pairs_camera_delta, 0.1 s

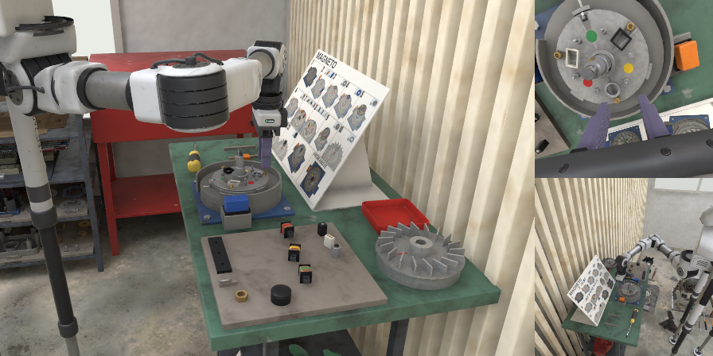R -7 -44 1122, -4 90 42, -14 -42 89, 39. Base. Camera 519, 2 -90 -43

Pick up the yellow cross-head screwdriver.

position x=-14 y=-15 z=+14 rotation rx=-0.1 ry=+7.7 rz=+5.8 grip=+9 | base forward=+0 left=+0 turn_left=+0.0
